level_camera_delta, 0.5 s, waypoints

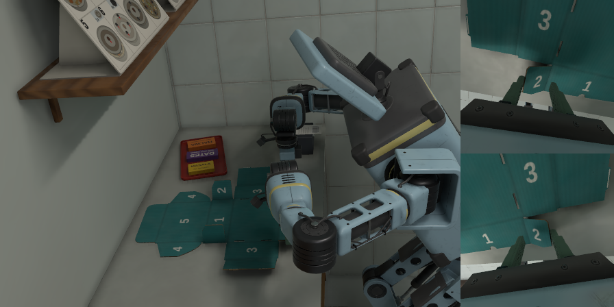R 83 988 1579, 0 100 -8, 9 8 99, 52. L 55 989 1287, 0 100 7, 9 -7 99, 51. Base. Camera 1862, -6 48 87, 99 11 0

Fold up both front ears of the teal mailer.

R494492425464500503472 L507492576536500497472 B500500500
